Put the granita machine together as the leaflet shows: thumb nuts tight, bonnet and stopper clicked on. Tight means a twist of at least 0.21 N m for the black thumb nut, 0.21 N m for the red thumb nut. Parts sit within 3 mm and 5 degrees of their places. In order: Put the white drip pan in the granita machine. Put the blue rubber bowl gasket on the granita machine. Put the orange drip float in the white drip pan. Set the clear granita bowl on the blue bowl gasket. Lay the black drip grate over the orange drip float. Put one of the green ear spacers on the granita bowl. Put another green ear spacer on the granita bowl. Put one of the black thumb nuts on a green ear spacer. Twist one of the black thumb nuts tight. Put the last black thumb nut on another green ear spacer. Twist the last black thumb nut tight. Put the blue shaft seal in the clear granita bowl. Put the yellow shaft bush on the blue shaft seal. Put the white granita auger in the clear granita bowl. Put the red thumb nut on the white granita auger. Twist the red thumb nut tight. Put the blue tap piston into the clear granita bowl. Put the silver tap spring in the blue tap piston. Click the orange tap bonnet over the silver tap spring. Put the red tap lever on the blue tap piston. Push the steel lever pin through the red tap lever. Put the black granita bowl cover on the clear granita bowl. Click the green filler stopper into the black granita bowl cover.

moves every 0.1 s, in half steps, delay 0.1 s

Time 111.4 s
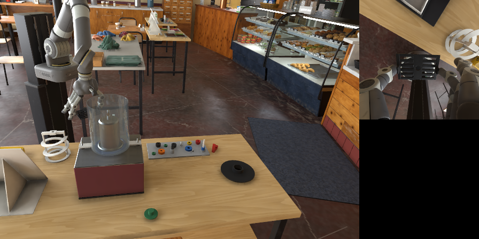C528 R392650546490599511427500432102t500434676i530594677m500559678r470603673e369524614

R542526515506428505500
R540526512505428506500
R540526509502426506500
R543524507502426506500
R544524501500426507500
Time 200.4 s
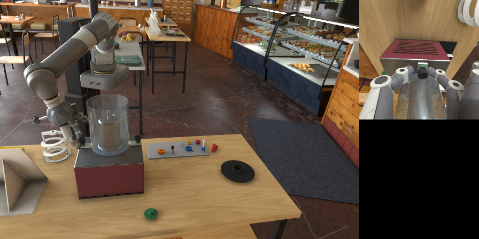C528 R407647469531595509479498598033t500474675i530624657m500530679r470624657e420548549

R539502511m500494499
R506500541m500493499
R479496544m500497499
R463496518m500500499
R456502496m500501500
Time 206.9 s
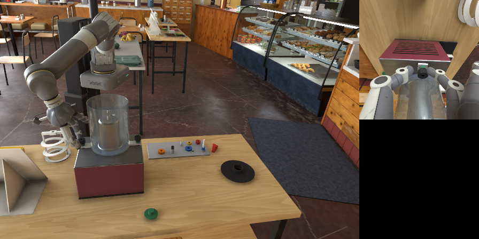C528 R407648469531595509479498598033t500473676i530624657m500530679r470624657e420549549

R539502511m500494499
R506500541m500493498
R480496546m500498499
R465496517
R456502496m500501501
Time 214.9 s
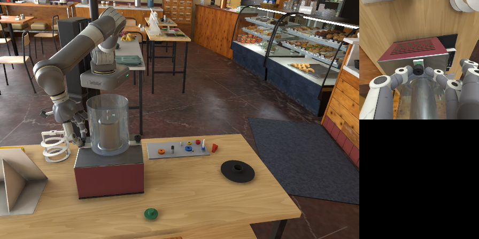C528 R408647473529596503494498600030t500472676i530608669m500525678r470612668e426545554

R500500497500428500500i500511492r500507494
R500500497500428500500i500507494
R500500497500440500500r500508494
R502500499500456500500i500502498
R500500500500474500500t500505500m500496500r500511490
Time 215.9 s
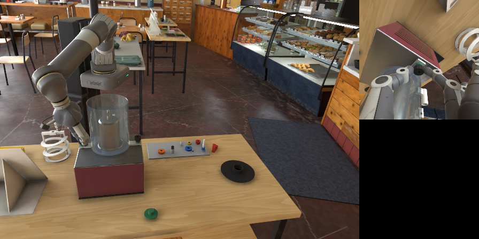C528 R408647472519596522427498568024t500474676i530624657m500521678r470619662e418550547

Rt500516495i500493506m500480492r500499500
Rt500520492i500493506m500474488r500496503
R500498503500512500500i500492506m500475489r500495504
R500498503500536500500t500519493i500492506m500474489r500496503
R498498504500552500500i500492506
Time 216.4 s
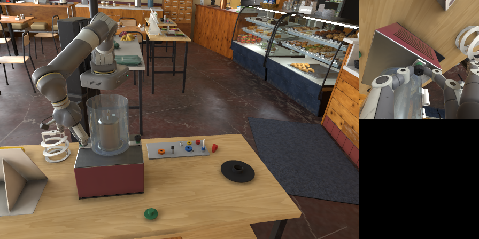C528 R408647472520596521432498574020t500477675i530616664m500520677r470611668e418550548

R498498504500558500500i500492505r500498501
R500498503500546500500i500492505r500498501
R500498503500522500500i500493504r500498501
Ri500492504r500495503
hold
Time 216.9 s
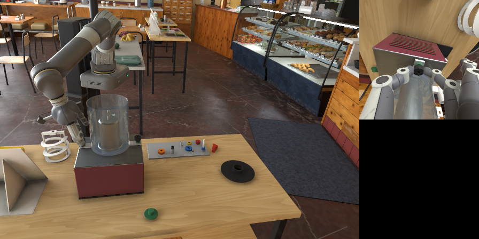C528 R408647472526596512462498592020t500476676i530604672m500519677r470607670e422547551

Ri500494503r500495503
Ri500494502
hold
hold
R500498503500528500500
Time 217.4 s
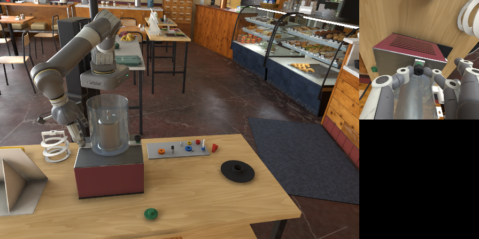C528 R408647472526596513462498592020t500476676i530594676m500519677r470602673e422547551

R500498503500552500500
R501498504500558500500
R500498503500554500500
R501498502500534500500
R501498502500514500500
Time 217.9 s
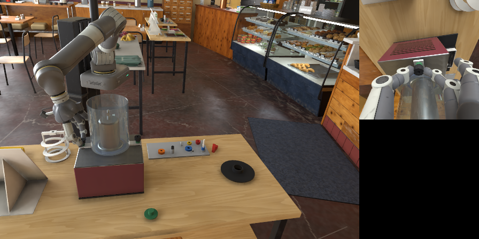C528 R408647473529596501502498600020t500476676i530594676m500519677r470602674e427545554

hold
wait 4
Rt500510497m500487496
Rt500501500m500499500
Rt500499500m500501500
Rt500497500m500502500
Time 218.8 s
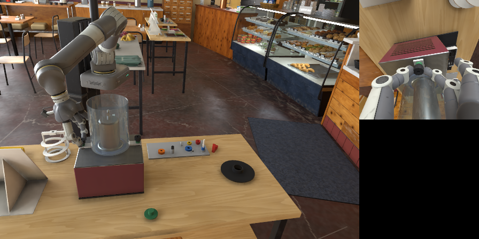C528 R408647473529596500505498600023t500475676i530594676m500521677r470602674e428544555

Rt500497499m500502499
Ri500502499r500501499
Ri500504498m500502500r500503498
Ri500513494m500502501r500510494
R500494500i500519490m500502501r500515490
R500486500i500516490m500502501r500513491
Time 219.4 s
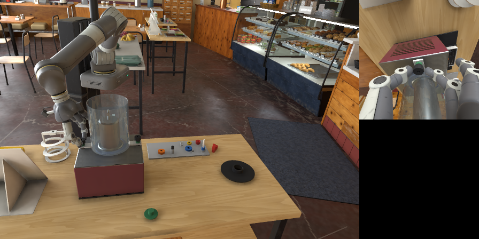C528 R408647473529596500506498600029t500471676i530599674m500524677r470606671e428544555

R500474500i500515490r500509492
R498466501i500511491r500508493
R500466500i500508494m500501500
R500476500i500503497r500505496
R500488500i500505496r500505496
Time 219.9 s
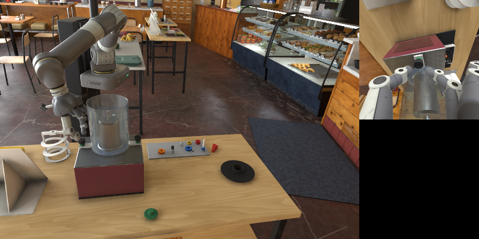C528 R408640473529596500506499600031t500471676i530621661m500526678r470619662e427541557

Rr500505496
hold
R501500502i500501499
hold
hold
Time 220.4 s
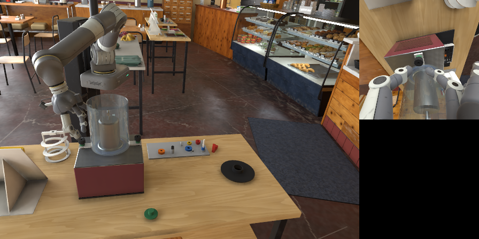C528 R408639473529596500506498600032t500471676i530625657m500526678r470624657e427541558

hold
R492488509t500492500m500508500
R484474522
R479464551t500494500
R482464582
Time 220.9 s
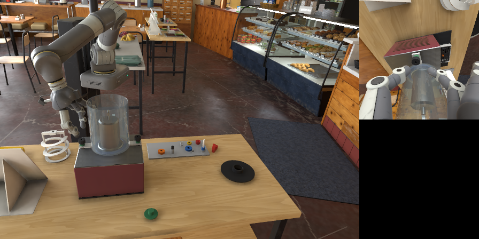C528 R405635476529596500506499600044t500465676i530625657m500533678r470625657e426538560

R499470604
R515478615
R540488613
R560498608e504446600
R578508594504492502500
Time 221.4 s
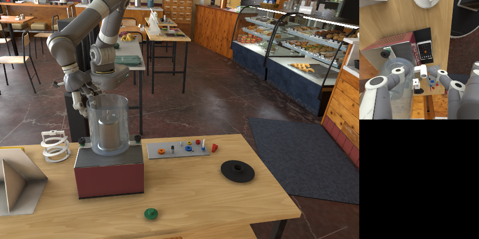C528 R410629505530595499506500600047t500464676i530625657m500534678r470625657e428520583

R592516580502484503500
R602522563502472506500
R606524552502460506500
R610530541500450507500
R612534534499444508500
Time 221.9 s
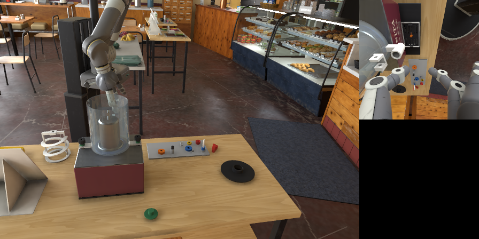C528 R437634524525597506480499598047t500464676i530625657m500534678r470625657e432514602

R616536529497438510500
R617538524496432508500
R617542518495430506500
R618544515492428506500
R617546514491428505500
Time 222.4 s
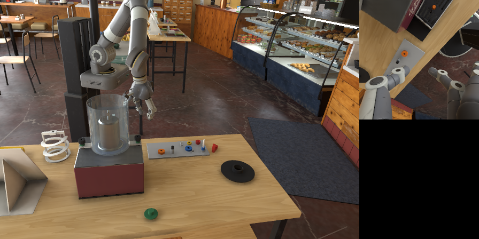C528 R469646531509599514425498566047t500464676i530625657m500534678r470625657e447522603

R614550513490428503500
R611554510488430501500
R610556508490432500500
R607560508489438499500
R602564507490444497500
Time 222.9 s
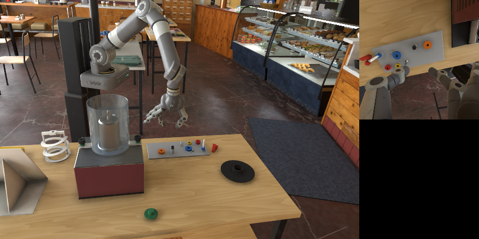C528 R501661534498600507400497503047t500464676i530625657m500534678r470625657e462536602

R590564506492452496500
R576564504492462496500
R554560501494472495500
R532552498496482495500
R513540497498492497500
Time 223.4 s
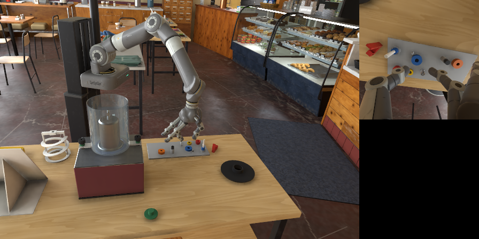C528 R522679536497600500406498465047t500464676i530625657m500534678r470625657e473552600

R502526496
R499512498
hold
R499500498
hold
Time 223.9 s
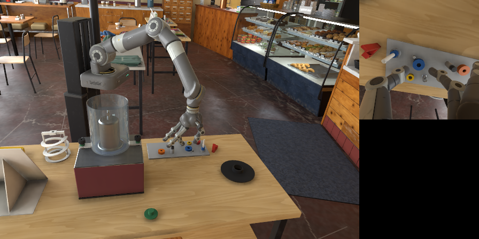C528 R523683535498600499407498463047t500464676i530625657m500534678r470625657e475556599

hold
R500508500
R498520501
R498528501
R499530498
R499524498
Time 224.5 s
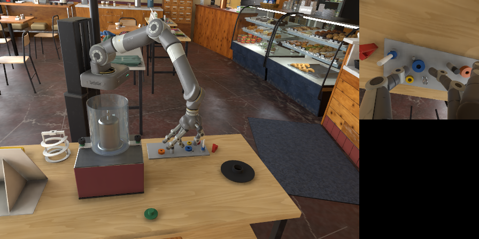C528 R522687535498600499407498463047t500464676i530625657m500534678r470625657e476558598

R500516500
hold
R500502500
hold
Rt500507500m500492500
Rt500501500i500499500m500498500
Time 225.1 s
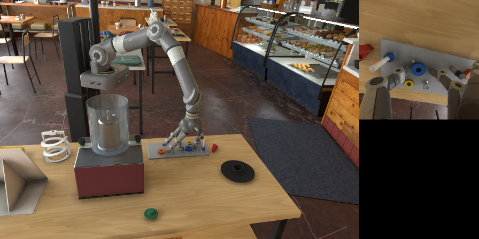C528 R522691535499600499407499463046t500464675i530625657m500534678r470625657e477560597

Rt500504499i500496503m500494498r500496503
Rt500505499i500493506m500493498r500493506
Ri500492506r500493506
Ri500492506r500492506
Rt500504500i500492506m500496500r500492506
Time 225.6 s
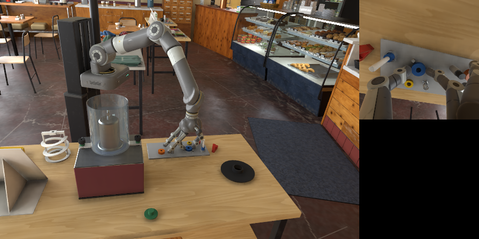C528 R523691535499600499407499463033t500469675i530618662m500526677r470619662e477561597

Ri500492505r500492506
Ri500492505r500492505
Rt500505499i500492505m500495499r500494504
Ri500494504r500496502
Ri500494503r500496502
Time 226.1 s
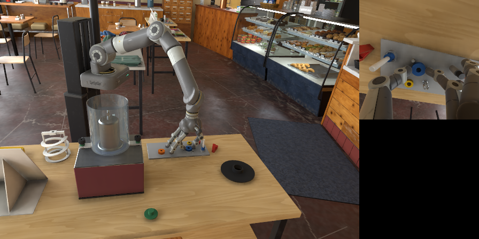C528 R523691535499600499407499463032t500470675i530606670m500525677r470607670e477560597

Ri500496502m500495499
R499492498r500496502
R497476500e492482499
R488452497
R468432494500502500500
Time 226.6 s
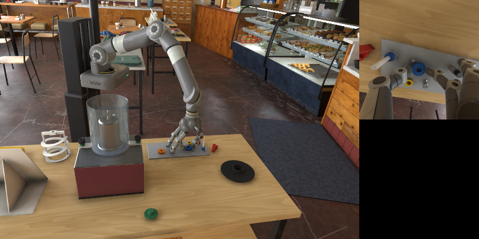C528 R522689535499600499407498464032t500471675i530600673m500526678r470602673e476559597

R447420493500506500500m500493498
R425412492501508502500
R416410489501508502500
R413410486501508502500
R413410486501510502500
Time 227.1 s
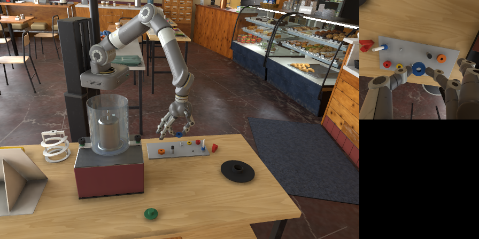C528 R506667533499600499405499469031t500471675i530600674m500525677r470601673e464539601

R412410484501510502500
R411410480501510502500
R413410476501512504500
R415410472501512504500
R418410470501512502500
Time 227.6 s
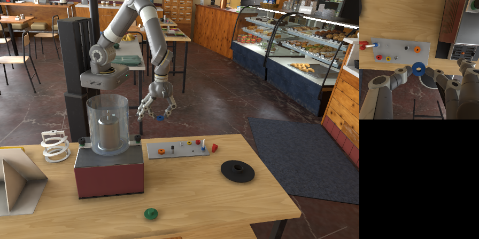C528 R482641528499600499402499478031t500471675i530600674m500525677r470601673e446521605

R418410465501512502500
R417412461502512503500
R420412455502514503500
R422412449501512502500
R425416442501512502500
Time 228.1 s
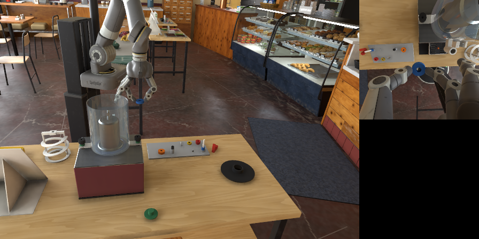C528 R459616518499600500400499490031t500471675i530600674m500525677r470601673e431512606

R429418434500512503500
R436426423500510503500
R440434412501510502500
R451452404500508500500
R467474399500506500500
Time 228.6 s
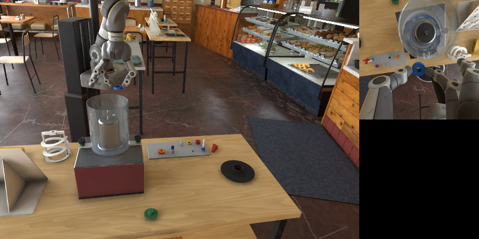C528 R440595499498600500400498501031t500471675i530600674m500525677r470601673e428514596

R483502409500506500500
R497530431
R503548458498502501500
R504558482
R504556495
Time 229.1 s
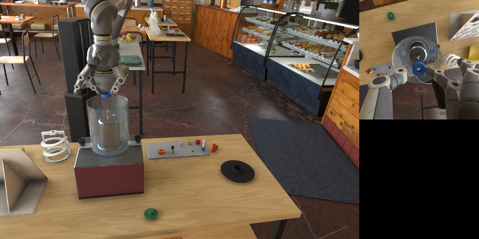C528 R435597479498600501400498506031t500471675i530600674m500525677r470601673e432526577

R502542499
R500524500
hold
hold
hold
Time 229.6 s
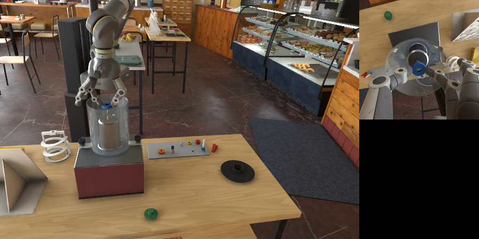C528 R435607478498600500400498506031t500471675i530600674m500525677r470601673e434528576

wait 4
R501502502
hold
hold
hold
R502502499
R504506499
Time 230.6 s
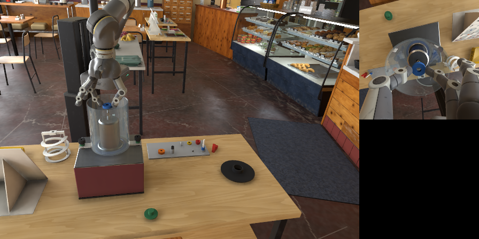C528 R435607478498600500400498506031t500471675i530600674m500525677r470601673e434527576

R503512500
R500516500
R500522500
R500526500
R500522500
